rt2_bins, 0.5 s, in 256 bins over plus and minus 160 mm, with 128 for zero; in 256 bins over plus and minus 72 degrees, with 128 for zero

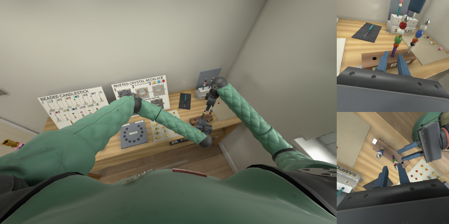R 606 -312 190, -7 3 -100, -88 46 8, 27. L 563 -287 86, 92 -20 -34, -21 -98 2, 26. Base. Camera 134 -9 846, 56 -2 -83, -4 -100 0

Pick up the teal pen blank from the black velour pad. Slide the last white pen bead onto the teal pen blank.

0 161 68 128 130 124 188 193 160 181 130 92 151 142 196 128 128 128
